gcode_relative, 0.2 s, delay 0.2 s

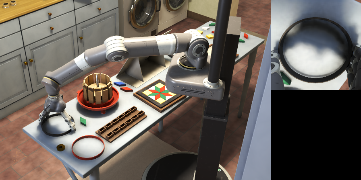R 726 234 803, 1 0 -100, 98 -18 1, 152, tips 0 -99 172, 30 93 177, 0 97 174, -30 93 177. Base. Camera -70 1643 2147, 20 -79 -58, -97 -25 1

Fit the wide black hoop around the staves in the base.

G91 G1 X-3.9 Y-7.5 Z44.5 A0.1 B0.0 C-1.5 S152.3
M100 (thumb) 0.0 -2.0 0.0
M100 (index) 0.0 1.0 0.0
M100 (ring) 0.0 1.1 0.2
